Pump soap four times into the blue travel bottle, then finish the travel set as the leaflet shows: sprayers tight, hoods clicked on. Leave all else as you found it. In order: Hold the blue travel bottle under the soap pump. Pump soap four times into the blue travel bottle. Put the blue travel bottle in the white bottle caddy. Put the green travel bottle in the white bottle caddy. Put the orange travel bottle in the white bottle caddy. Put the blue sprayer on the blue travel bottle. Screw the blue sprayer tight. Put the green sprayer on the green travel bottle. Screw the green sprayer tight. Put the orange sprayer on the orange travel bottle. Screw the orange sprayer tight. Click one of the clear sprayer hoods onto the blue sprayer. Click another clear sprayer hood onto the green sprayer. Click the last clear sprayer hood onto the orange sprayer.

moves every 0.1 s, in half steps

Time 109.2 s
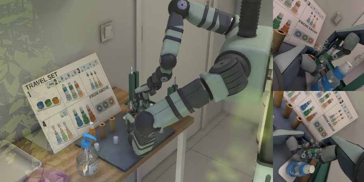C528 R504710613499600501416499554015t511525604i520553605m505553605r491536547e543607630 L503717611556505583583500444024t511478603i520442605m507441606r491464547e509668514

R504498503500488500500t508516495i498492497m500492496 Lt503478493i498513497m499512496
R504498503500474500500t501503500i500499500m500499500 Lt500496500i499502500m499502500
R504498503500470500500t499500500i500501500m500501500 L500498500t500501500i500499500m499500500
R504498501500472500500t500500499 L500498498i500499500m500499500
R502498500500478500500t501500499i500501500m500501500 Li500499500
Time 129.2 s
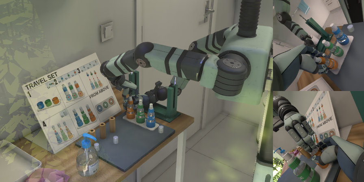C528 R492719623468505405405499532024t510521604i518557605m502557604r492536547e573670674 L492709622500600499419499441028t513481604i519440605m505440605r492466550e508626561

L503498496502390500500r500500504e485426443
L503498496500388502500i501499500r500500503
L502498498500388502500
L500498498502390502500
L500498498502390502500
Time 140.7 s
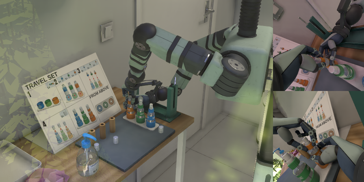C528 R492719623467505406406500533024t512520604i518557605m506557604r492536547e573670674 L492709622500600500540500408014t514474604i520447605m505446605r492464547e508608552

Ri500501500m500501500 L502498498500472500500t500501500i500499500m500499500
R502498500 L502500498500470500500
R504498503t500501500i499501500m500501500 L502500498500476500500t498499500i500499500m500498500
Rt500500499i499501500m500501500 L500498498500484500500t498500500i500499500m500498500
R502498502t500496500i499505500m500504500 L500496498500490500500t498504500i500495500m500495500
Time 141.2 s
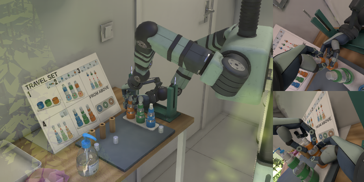C528 R493719624468505405405500532029t512518604i518560605m506560605r492536547e573670674 L492709622501600500559500419019t515476604i521445605m505444605r492464547e510608555

Rt500492500i501509500m500509500r500499504 L500494498t498509500i499491500m500491500r500501504
R502498500t500494500i502509500 L502486498t498509500i499493500m500493500
R502498500t500497500i502504500m499504500r500499504 L503470496t499505500m500497500r500501505
R504498503t501500500i501499500m499499500r500499504 L509454493500508502500m500501500r500501504
R505496505i501497500r500499504 L523442485500520500500r500501504
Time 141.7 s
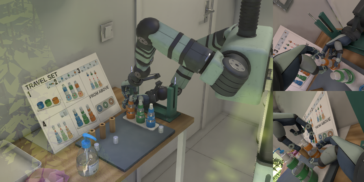C528 R493719625468505405405500532043t512512604i519568605m505567605r492535552e573670675 L493704622500600500559500419035t513485604i520437605m505437605r492466553e511603554

R507496509t500501500r500499504 L543444472500536500500
R509496520t500501500 L566456456500552500500e496462435
R517492531 L580472442500564500500
R528484543 L585484436500568498500
R540470539 L586498432500568498500
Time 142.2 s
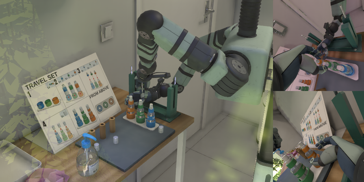C528 R496717631468505406405500532041t513513604i520566605m505566605r492534555e577668679 L509694611499600500516500401035t513485604i520437605m505438605r492466555e511593539

R555458525 L584510432500566498500
R555460509 L573530433500566498500
R540478500 L559554436500568498500
R523496497 L537576447500568500500
L511588467500564500500
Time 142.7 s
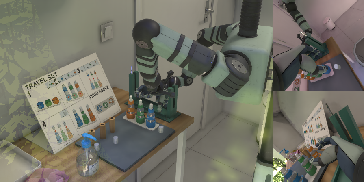C528 R507711635467505406405500533041t513513604i520566605m505566605r492534555e583660686 L526704595500600500458500409035t513485604i520437605m505438605r492466555e507600532

R505502497 L499582484500554500500
L495562495500538500500
L498536498500524500500
L500514498
L500504498
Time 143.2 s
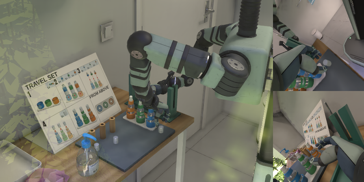C528 R508711635468505406405500532041t513513604i520566605m505566605r492534555e584660687 L525718593500600500432500427035t513485604i520437605m505438605r492466555e504611540

R500498498 L500500498500500500500
hold
hold
hold
hold
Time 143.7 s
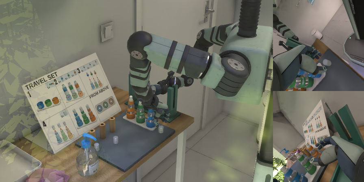C528 R507711635468505405405500532041t513513604i520566605m505566605r492534555e583660686 L525718593500600500432500427035t513485604i520437605m505438605r492466555e504611540

hold
R503498496 L502498498
hold
hold
L502500498
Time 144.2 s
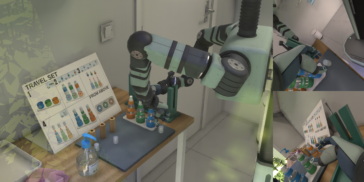C528 R508711635468505405405500532041t513513604i520566605m505566605r492534555e583660686 L525718593500600500432500427035t513485604i520437605m505438605r492466555e504611540

hold
hold
L502506500
L502516502500500502500
L502526502
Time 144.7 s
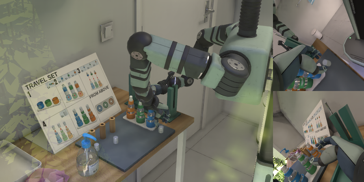C528 R508711635468505406405500532041t513513604i520566605m505566605r492534555e584660687 L525720594500600500432500427035t513485604i520437605m505438605r492466555e503612541

L500530500t500498500i500501500m501501500
L500528498e493530503
L501522496t500493499i500503500m500502500r500500499e494526499
L500512498t500498500i500502500r500500501
L502504498t500496500i500505500m500505500
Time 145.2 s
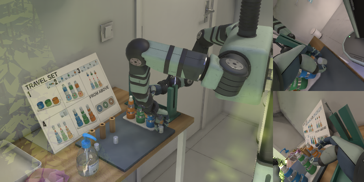C528 R507711635468505405405500532041t513513604i520566605m505566605r492534555e584660687 L525726594500600500432500427028t513480604i520439605m505439605r492466555e502618542

Lt500494500i500507500m500508500r500500501
L502500498t500491500i500510500m500510500
Lt500496500i500501500m500501500r500500499
Lt500502500i500499500m500499500
Lt500497499i500502499m500502499
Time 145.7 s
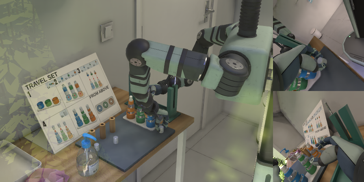C528 R508711635468505406405500532041t513513604i520566605m505566605r492534555e584660687 L525726594500600500432500427018t513476604i520445605m505445605r492466555e502618542

Lt501491497i499506498m500506498r500500498
Lt501487496i499508498m500507498r500500497
hold
Lr500500498
Lr500500498
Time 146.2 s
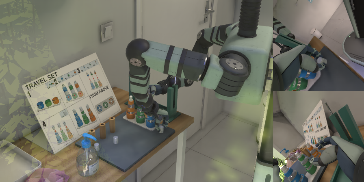C528 R508711635468505405405500532041t513513604i520566605m505566605r492534555e584660687 L525726594500600500432500427014t513474604i520447605m505448605r492466552e502618542

L502496498m499506498r500500498
L502482498r500500498
L500462498
L498432500m500505498r500500498
L495408503
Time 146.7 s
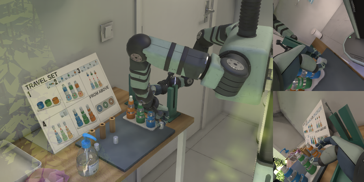C528 R507711635468505405405500532041t513513604i520566605m505566605r492534555e584660687 L525719594500600500432500427013t513474604i520447605m505448605r492466549e503612541

L488394512
L480394521r500499499
L466410535
L456430546
L461468540
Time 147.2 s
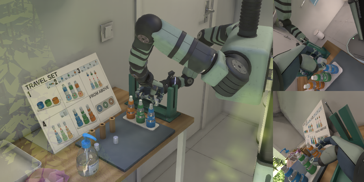C528 R508711635468505405405500532041t513513604i520566605m505566605r492534555e584660687 L518695601499600500432500427013t513474604i520447605m505448605r492465548e510596538

L476500527t500489497r500499499
L488512510
L495506503
hold
hold
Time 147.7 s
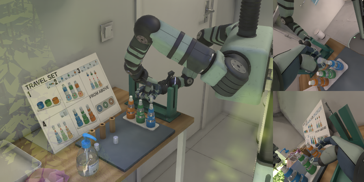C528 R508711635468505405405500532041t513513604i520566605m505566605r492534555e584660687 L514695605500600500432500427013t513474604i520447605m505448605r492464547e509598540

L503500496
hold
hold
L503506494502498498500
L504514490504498499500
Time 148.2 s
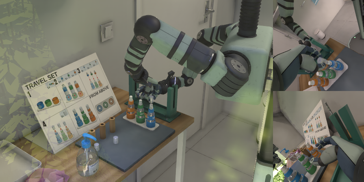C528 R508711635468505406405500532041t513513604i520566605m505566605r492534555e584660687 L514696605500600500432500427013t513474604i520447605m505448605r492464547e509598540

L504522490504500499500
L501526494
L500528498
L502526498
L502522498
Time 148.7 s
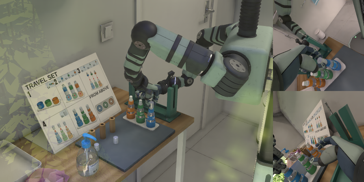C528 R507711635468505406405500532041t513513604i520566605m505566605r492534555e584660687 L515703604501600502432502427014t512474604i520447605m505448605r492464547e507603541

L500518498e492520501
L501514496
hold
L501510496
L501510496
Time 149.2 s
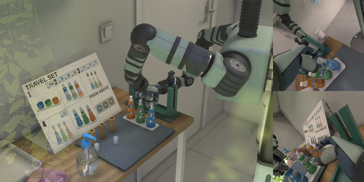C528 R508711634468505406405500532041t513513604i520566605m505566605r492534555e583660686 L514704605500600503432502427014t512474604i520448605m505448604r492464547e506605541

hold
R500498498
hold
hold
hold
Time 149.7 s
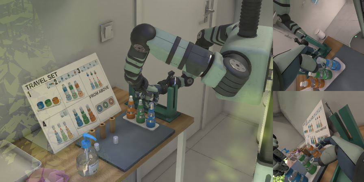C528 R508711634468505405405500532041t513513604i520566605m505566605r492534555e583660687 L514704605500600503432502427014t512474604i520448605m505448604r492464547e506605541

hold
L501506494t501494498i499503499m500503499
L501502494t500499500i500501500m500501500
Lt500501500i500499500m500499500
L501502496
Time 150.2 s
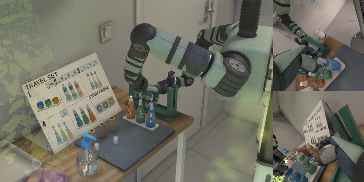C528 R507711635468505405405500532041t513513604i520566605m505566605r492534555e583660687 L514704605500600502432502427016t512476604i520447605m505448604r492464547e506605541

L503500496i500499500m500499500
L502496498t500501500i500498500m500499500
L502492498t500504500i500495500m500495500
L501488496t500508500i500492500m500490500r500501504
L497474493t500506500m500492500r500502505
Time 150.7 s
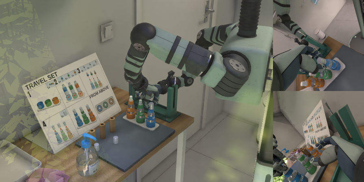C528 R507711635468505405405500532041t513513604i520566605m505566605r492534555e584660687 L514703604501600502432502427025t512480604i520442605m505442604r492465548e506604540

L488462488500498500500r500501506
L459466465500494500500r500501505
L428480440500492500500m500500501
L409498425500490500500
L403512420498490500500r500500501
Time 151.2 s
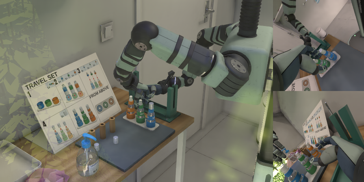C528 R508711635468505405405500532041t513513604i520566605m505566605r492534555e584660687 L501697594500600502436502423033t512483604i520438605m505438605r492467555e506600531

L405528422498490500500
L410540427498488502500
L423560437498488502500
L439574448498490502500
L465570468
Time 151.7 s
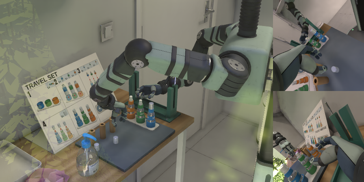C528 R507711634468505406405500532041t513513604i520566605m505566605r492534555e584660687 L479710577500600500444500417033t512484604i520438605m505438605r492466555e501613524

L484554483500496502500
L497530495500496502500
hold
L502500500
L504500501500500500500
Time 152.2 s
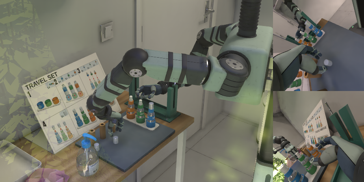C528 R508711634468505406405500532041t513513604i520566605m505566605r492534555e584660687 L477718575499600500446500416033t512484604i520438605m505438605r492466555e500619524

hold
hold
L502506498
L502516498
L502526498
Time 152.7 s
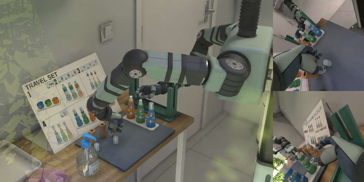C528 R507711634468505406405500532041t513513604i520566605m505566605r492534555e584660687 L477720575500600500446500416033t512484604i520438605m505438605r492466555e500621525

L502532498t501499501m500502500
L502530498t501498500
L502522498t501493499i500502500m500504499r500500499
L502512498500500500500t500498500m500503500r500500501
Lt500496500i500505500m500505500
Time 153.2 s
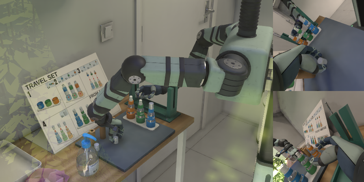C528 R507711634468505405405500532041t513513604i520566605m505566605r492534555e584660687 L477726575500600500446500416026t513479604i520439605m505441605r492466555e499626526

L502500500t500494500i500508500m500504500r500500501
Lt500497500i500510500m500505500
Lt500497500i500504500m500505500
Lt500502500i500499500m500505500
Lt500496499i499500500m500501499r500500499
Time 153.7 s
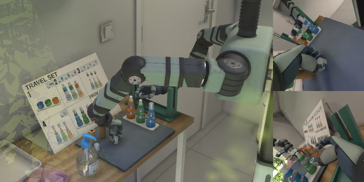C528 R507711634468505406405500532041t513513604i520566605m505566605r492534555e584660687 L477726575500600500446500416017t513477604i520446605m505448606r492466556e499626526

Lt501492498i499503499m500501498r500500497
Lt500493498i500503499m500499499
Lt500494499i500503499m500502499
Lt500494499i500504499m500504499r500500498
Lt501493499i499505499m500505499r500500498
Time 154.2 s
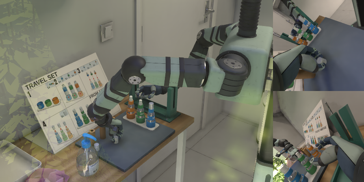C528 R507711634468505406405500532041t513513604i520566605m505566605r492534555e584660687 L477726575500600500446500416015t513475604i520447605m505447605r492466553e499626526

L502496498t501492498r500500498
L502478498t501491498i499505499r500500498
L505456505r500500498
L520432525t501490498r500500498e507450495
L535418546
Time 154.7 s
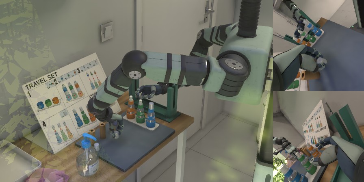C528 R507711634468505405405500532041t513513604i520566605m505566605r492534555e584660687 L478719577500600500446500416014t513474604i520447605m505448605r492466550e500619525

L548416568t501490497i499506498m500505498r500499498
L556426580
L561436587
L563444589r500499499
L565452591
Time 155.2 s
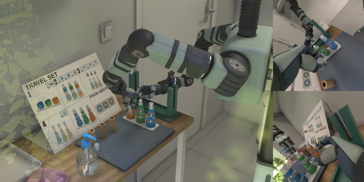C528 R507711635468505405405500532041t513513604i520566605m505566605r492534555e584660687 L492700598500600500446499416014t513474604i520448605m505448605r492465548e504605533

L563460587
L550476569t502489496r499499500
L534492544m500505498
L517502521
L507500505502500498500t501489497i499507498
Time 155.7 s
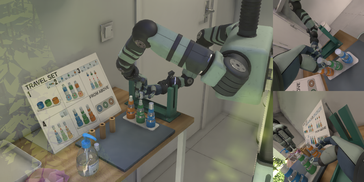C528 R508711635468505405405500532041t513513604i520566605m505566605r492534555e583660687 L503695614500600499446499416014t513474604i520447605m505448605r491464547e507602543

Lt501488497m500506498
hold
hold
L502500498t501487496
hold
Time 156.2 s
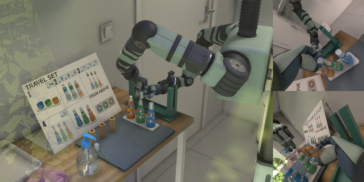C528 R508711635468505405405500532041t513513604i520566605m505566605r492534555e583660687 L504695614501600500446500416013t513474604i520448605m505448605r491464547e507603542

hold
L499506496
L499516494
L499524494
L501526496
